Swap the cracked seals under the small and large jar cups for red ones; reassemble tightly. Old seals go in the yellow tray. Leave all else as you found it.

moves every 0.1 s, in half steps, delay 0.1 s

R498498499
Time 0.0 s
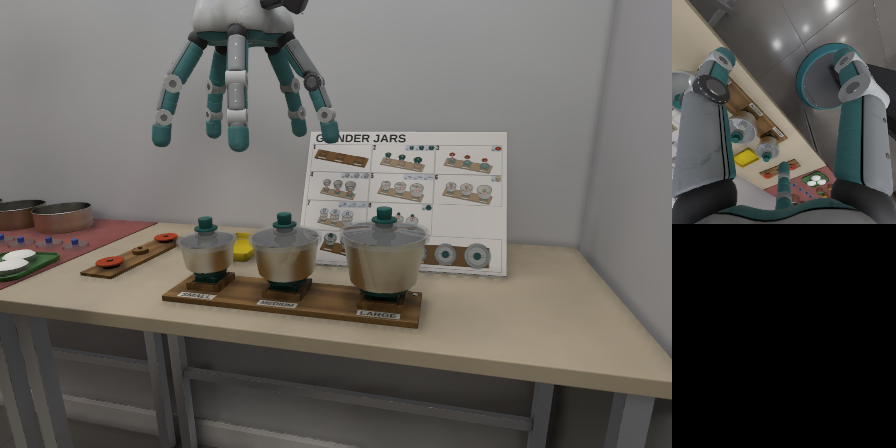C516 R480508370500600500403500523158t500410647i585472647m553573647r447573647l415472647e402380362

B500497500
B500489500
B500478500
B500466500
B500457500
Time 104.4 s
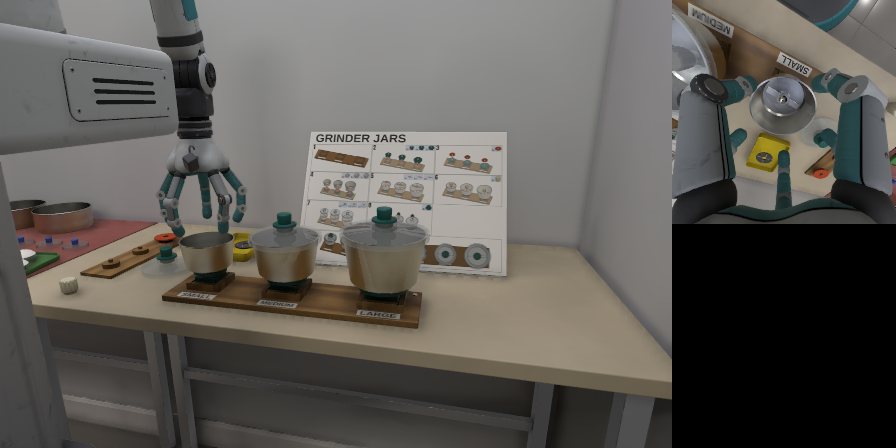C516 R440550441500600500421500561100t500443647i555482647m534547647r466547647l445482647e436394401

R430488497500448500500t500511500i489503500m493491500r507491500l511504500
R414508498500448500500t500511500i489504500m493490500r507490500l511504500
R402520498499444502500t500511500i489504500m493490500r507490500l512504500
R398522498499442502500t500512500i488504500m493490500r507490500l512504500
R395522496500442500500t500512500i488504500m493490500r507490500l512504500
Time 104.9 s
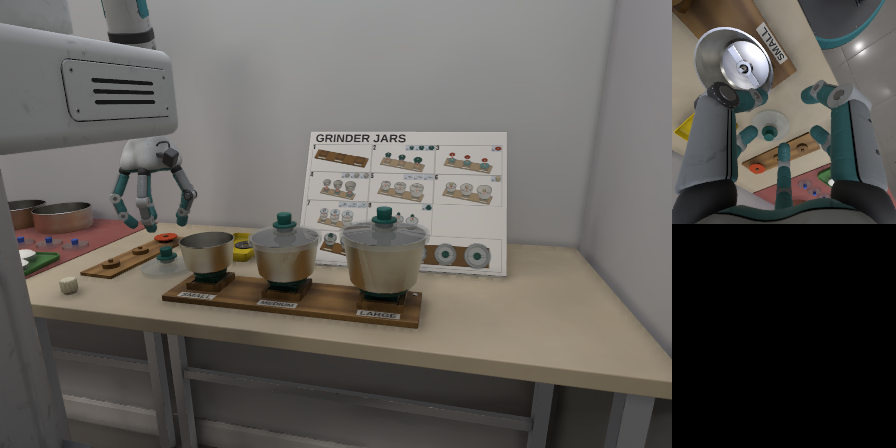C516 R416552441501600500401501513066t500460647i539487647m524533647r476533647l461488647e422395402

R395522496500442500500t500502499i497501499m498498499r502498499l503501499
R394522497501440503500t500507498i490503497m494491497r506492497l510503497
R395522496501440503500t500503500i498501500m499498500r501498500l502501500
R399522496499444502500i497501501m498497501r502497501l503501501
R405520497499448502500t500500501i499500500m499500500r500499500l501500500
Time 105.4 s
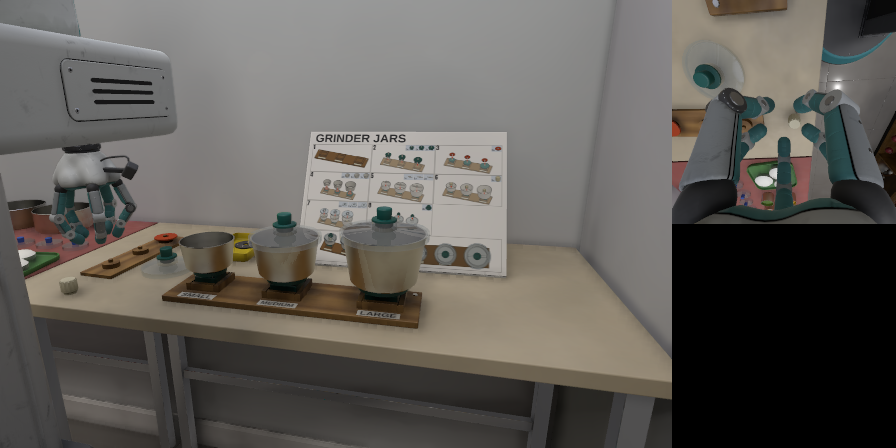C516 R386559440501600500409501459048t500469646i531490646m519526646r481526646l470490646e403402403

R426514497501458503500t500507497i489503496m493491496r506491496l511503496
R451508498501472503500t500501500i499500500m499499500r501499500l501500500
R478504499502486501500m501501501
hold
Rt500498501
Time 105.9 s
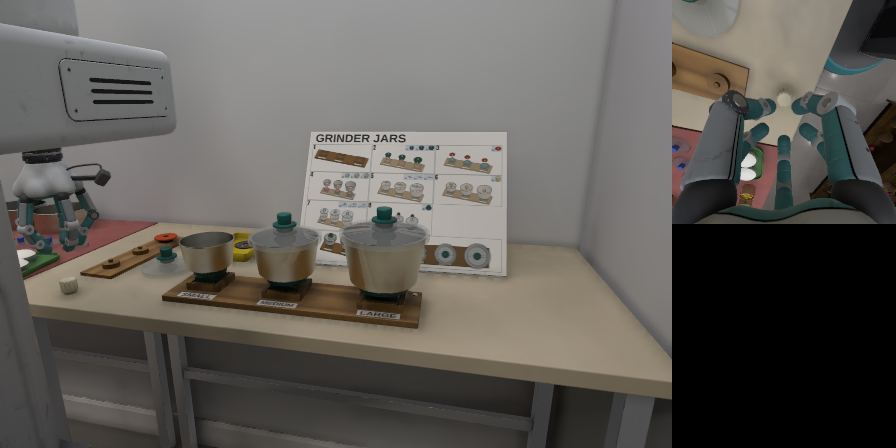C516 R374561440501600500421501439044t500470646i529491646m517524646r483524646l472491646e396406403

hold
R502500497
R502514497499502502500
R501532498
R501548498499502502500
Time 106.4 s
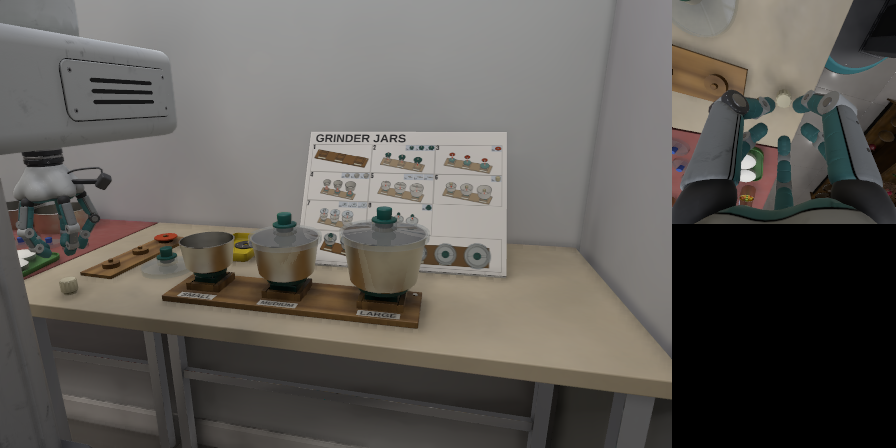C516 R374565440500600500420500439045t500469647i529490646m518525646r482525646l471491646e395409405

R502558497
R501554498
R501544498
R501532498
R502522497
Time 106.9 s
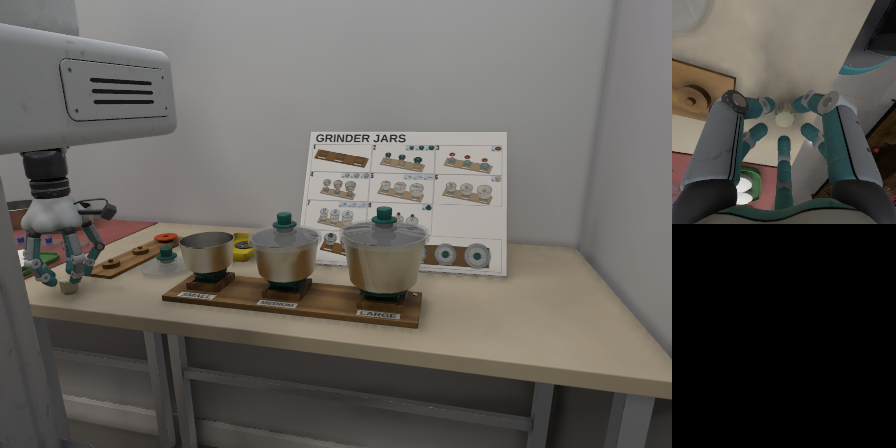C516 R374579440500600499420499440045t500469647i529490646m518525646r482525646l471491646e392419411

hold
R501500498
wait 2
Rt500504500i497501500m499498500r501498500l503501500
Rt500506500i496501500m498496500r502496500l504501500
hold
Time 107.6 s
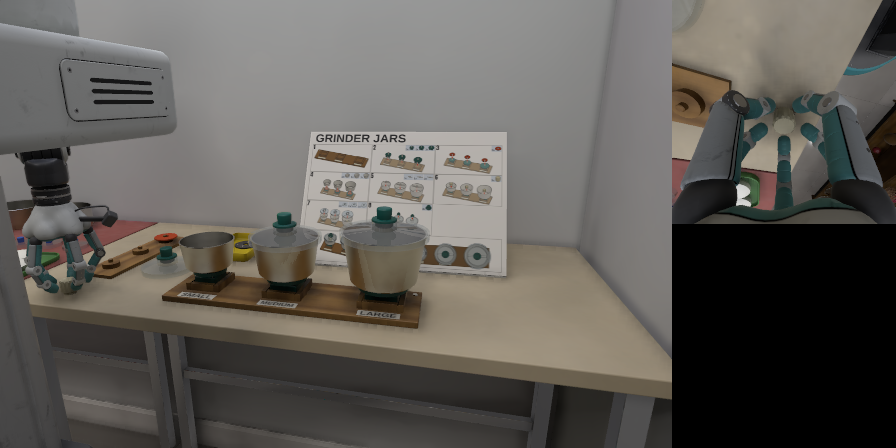C516 R374580440500600499420499440041t500472647i527491646m517524646r483523646l473491646e391421412

Rt500506500i496502500m497496500r503496500l504501500
Rt500505500i496502500m497497500r503497500l504502500
Rt500505500i496502500m497497500r503497500l504502500
Rt500506500i495501500m497496500r503496500l504502500
Rt500506500i495501500r503496500l505501500
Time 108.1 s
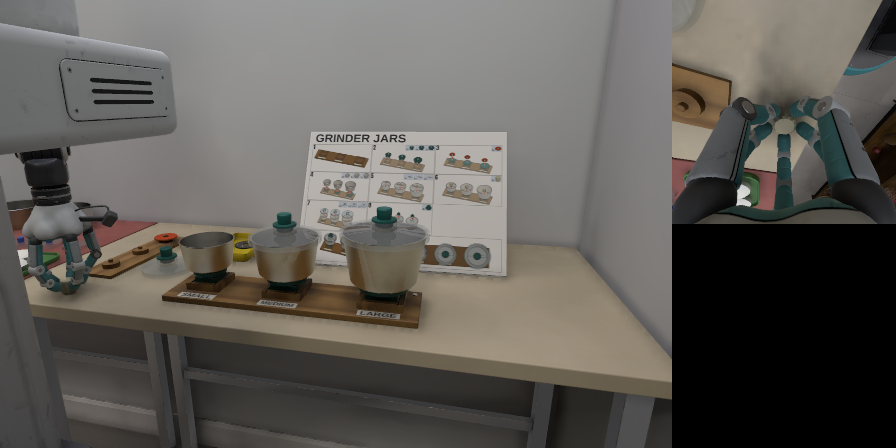C516 R374580440500600499420499440028t500480647i522493647m513519646r487518647l478493646e391421412

Rt500506500i495501500m497496500r503496500l505501500
Rt500500499i495502500m500500499r500500499l505501500
Ri499500500m500500499r500500499l503501500
Rt500509495i492503495m494492495r506491495l508503495
Rt500516493i484505490m489484491r511484491l516505490
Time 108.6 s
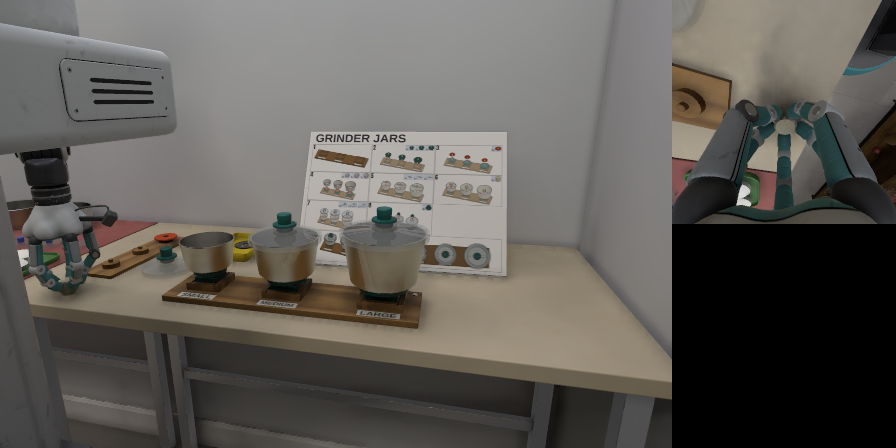C516 R374580440500600499420499440026t500482647i519494647m513518646r487518647l482494647e391421412

Rt500519490i478507486m485480487r515479486l521507486
hold
hold
R503480499
R505456498
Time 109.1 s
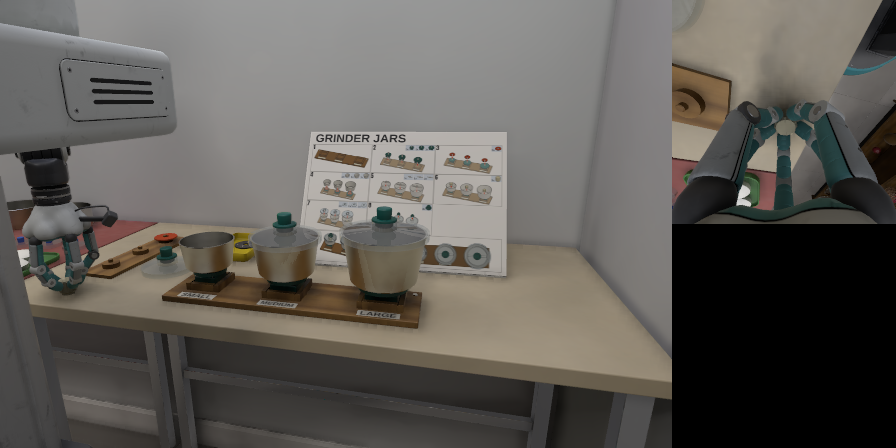C516 R374579440500600499420499440022t500484647i518495646m512517646r488516646l483495646e392419411

R515432497
R531420497
R557428497
R579444499r516482487
R595458498
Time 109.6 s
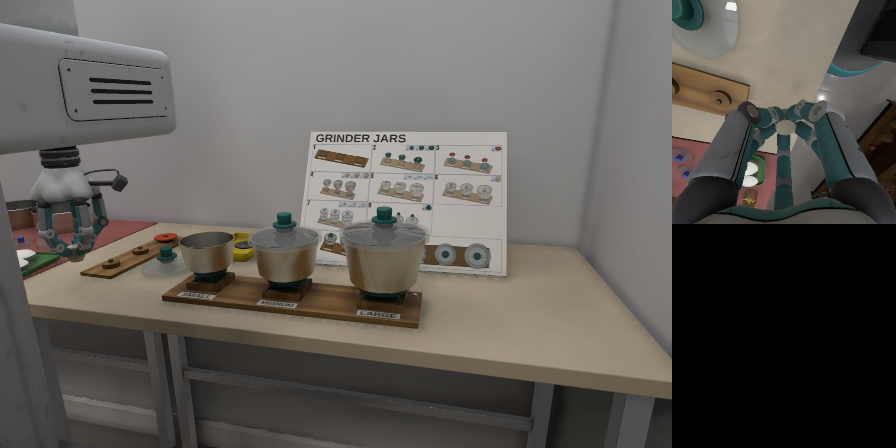C516 R386561440499600500420499440022t500484647i518495646m512517646r488516646l483495646e403404405

R603464501
R606468500
R607468498
R607468498
R607468498
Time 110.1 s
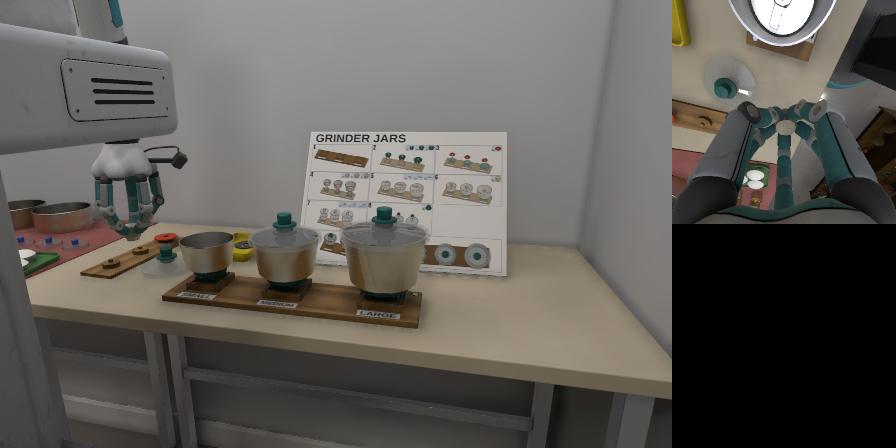C516 R415552441499600500420499440023t500484647i518495646m512517646r488517647l483495646e422395402

R604470499
R599472499
R585484500
R569502500
R545532498
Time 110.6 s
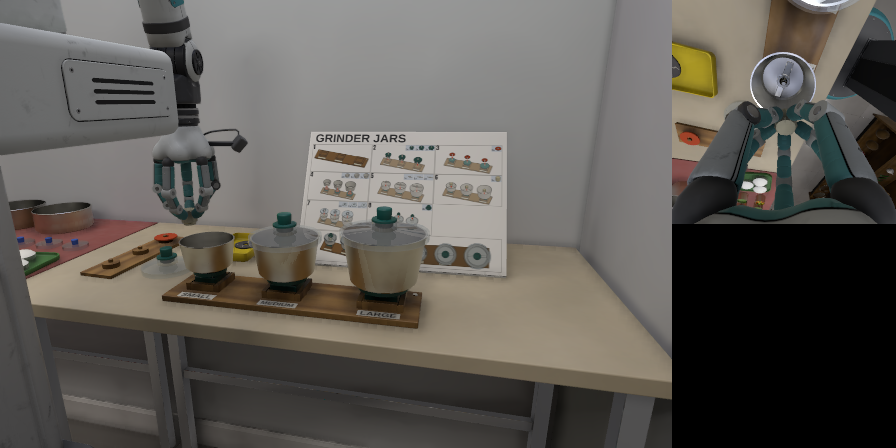C516 R439547441499600500420499440023t500484647i518495646m512517646r488517647l483495646e436392399

R524552498
R510550499
R503536499
R500518496t500516491i478505487m485480486r516482486
R500504496
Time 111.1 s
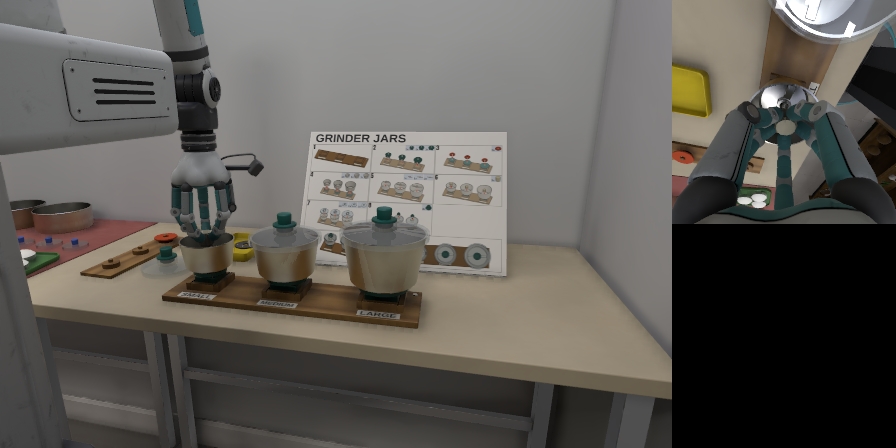C516 R442558441499600499420499440023t500484647i518495646m512517646r488517647l483495646e439400407

hold
hold
hold
R502502501
R503506502
R504508500
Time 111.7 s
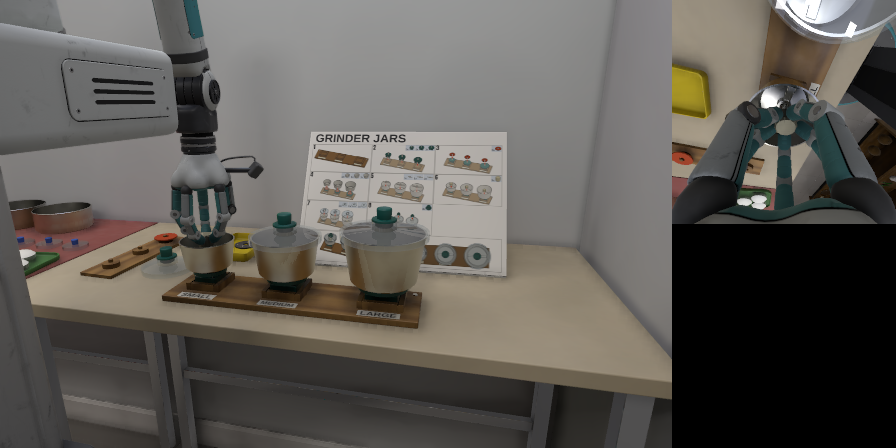C516 R442559442500600499420499440023t500484647i518494646m513517646r488517647l483495646e439401408

R503508499
R501508498
R501508498
R501508498
R501508498
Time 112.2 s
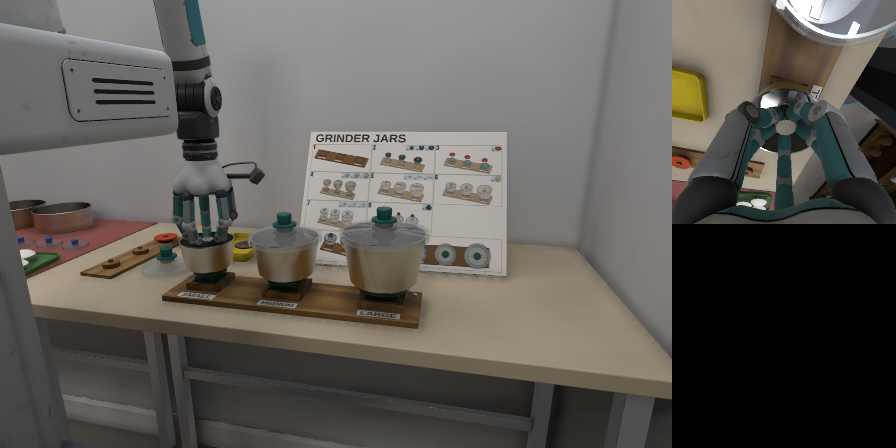C516 R442562442500600499420499440023t500484647i518494646m513517646r488517647l483495646e439403410

R502508497
R501508498i478507486m484481486
hold
hold
R498502495500532500500t500517490i476507484m482480484r517480484l521506486
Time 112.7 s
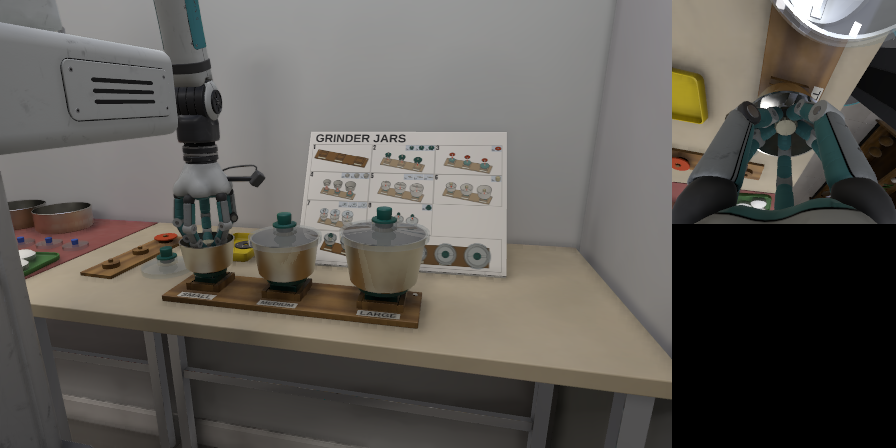C516 R443563442500600499420499440022t500484647i518494646m513517646r489517646l484495646e439403410

R497500494500564500500t500519489i475508483m481479482r518479483l522507485
R497500494500586500500l523507485
R498498495500598500500
R497498496500604500500
R497500496502604501500
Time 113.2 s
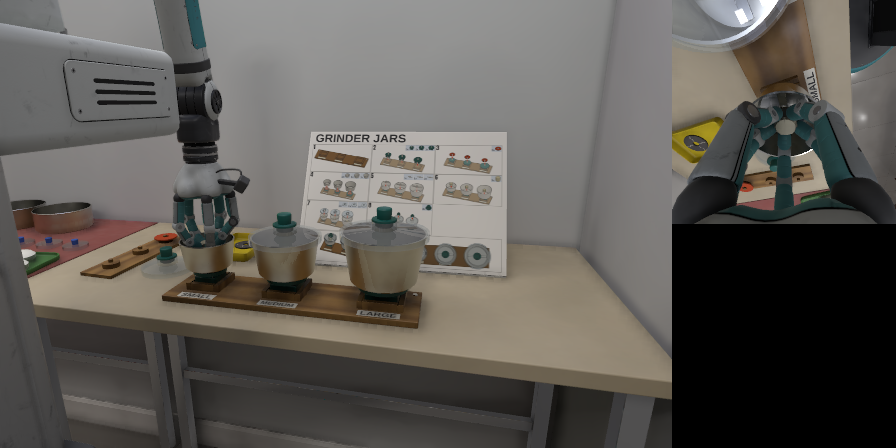C516 R443563441500600500401500514022t500484647i518494646m513516646r489516646l484495646e439403410

R497500498502604501500
R497500498500606500500
R496500500500604500500
R497500501500602500500
R497500501502600501500
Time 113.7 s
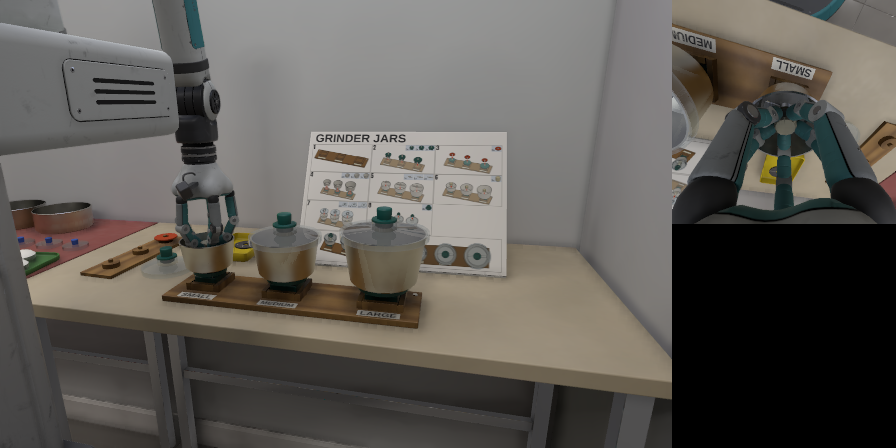C516 R442563441500600500456500590022t500484647i518494646m512516646r489516646l484494646e439403410

R497500501502600501500
R499498502502600501500
R499498502500600500500
R499500502500600500500
R501500503502602501500
